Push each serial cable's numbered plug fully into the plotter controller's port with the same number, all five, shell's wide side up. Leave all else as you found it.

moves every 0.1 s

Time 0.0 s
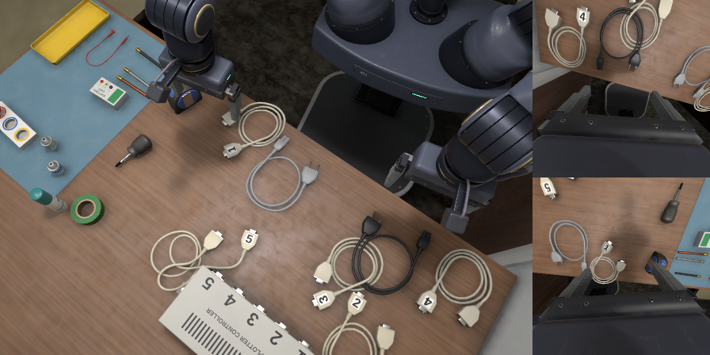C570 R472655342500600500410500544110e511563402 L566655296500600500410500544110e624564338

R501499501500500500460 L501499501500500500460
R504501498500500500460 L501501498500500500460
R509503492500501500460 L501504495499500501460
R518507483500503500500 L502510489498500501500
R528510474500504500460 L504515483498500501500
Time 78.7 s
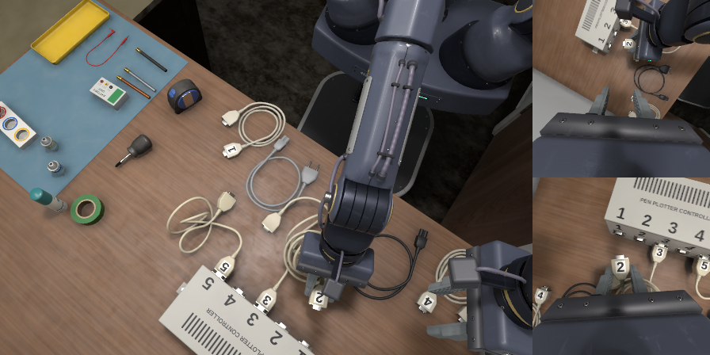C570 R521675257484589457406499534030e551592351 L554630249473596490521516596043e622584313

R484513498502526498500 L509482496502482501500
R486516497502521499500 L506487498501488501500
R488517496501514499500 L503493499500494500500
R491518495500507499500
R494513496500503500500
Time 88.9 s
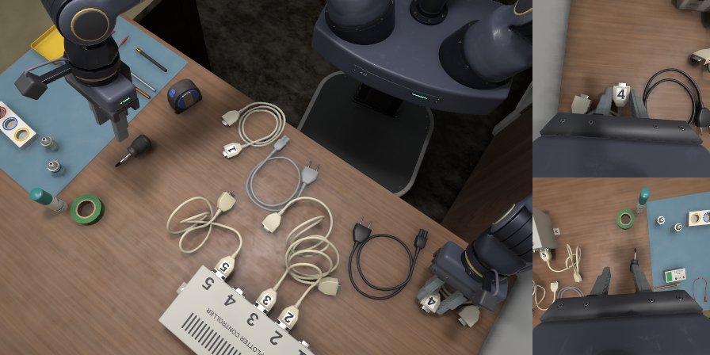C570 R434644324483597481425500566039e509574379 L575686253468586461422500563030e631580316

L497461501
L495451502
L493443502
L492438503
L492437503
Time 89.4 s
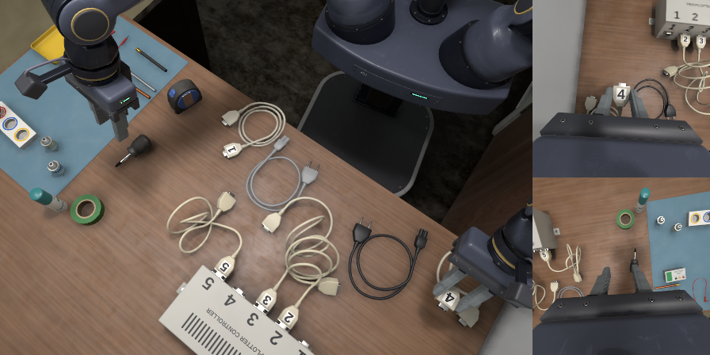C570 R434644324483597481425500566039e509574379 L572659254468586461422499563030e638571325

L491435503500499500500
L489437503499499500500
L486440505
L478445507498499501500
L471450510497497503500
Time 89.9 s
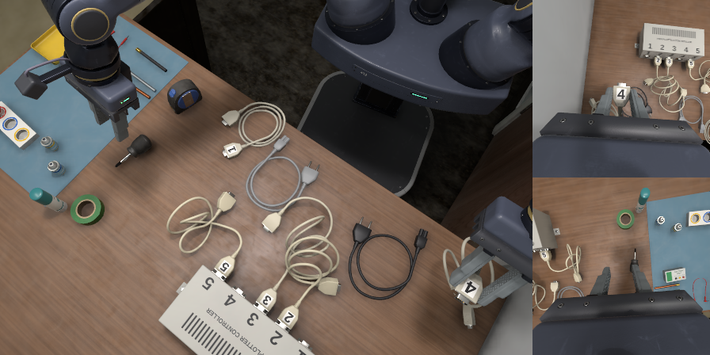C570 R434644324483597481425500566039e509574379 L566631255468586459421500562030e638565334

L461454513496496504500
L455457515496496504500
L451464516496496504500
L451469516495496505500
L447476518496496505500
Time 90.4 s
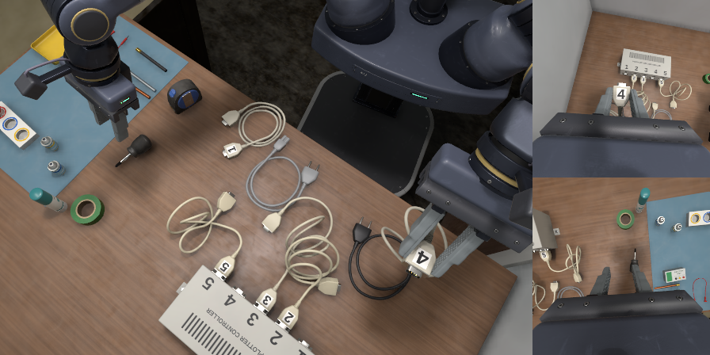C570 R434644324483597481425500566039e509574379 L540610263465580450417498555030e627564337

L445484519497496505500e463506499
L443494520498495505500e459509499
L442499520498495506500
L441502521499495506500
L442503521499495506500
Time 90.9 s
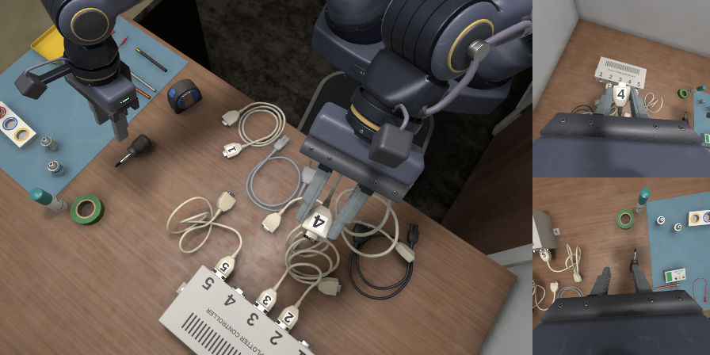C570 R434644324483597481425500566039e509574379 L513608273463576446413492549030e606568338

L445508520499495505500
L451515517499496504500
L460527514500497503500
L468538511500497502500
L480548505501499501500
